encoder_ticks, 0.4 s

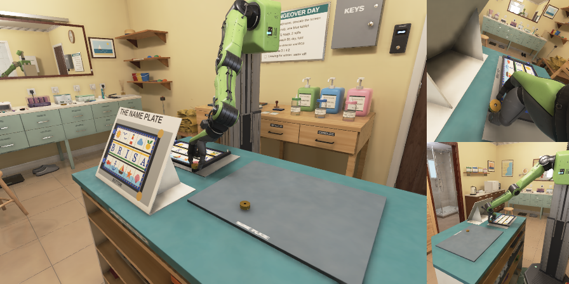R joints 31 34 22 -84 152, 333 -586 34, 5 -24 -97, -99 -12 -2, 21, tips 16 21 124, 15 72 125, 6 43 71, -10 41 62. Torso joints 933. Base. Camera 1005 -929 367, -80 51 -32, 54 84 -3
2400,2434,2302,1089,3778,21,16,21,124,15,72,125,6,43,71,-10,41,62,933,0,0,2048

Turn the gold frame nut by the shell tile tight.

2396,2448,2305,1108,3507,21,15,21,124,15,72,125,6,43,74,-10,40,66,933,0,0,2048
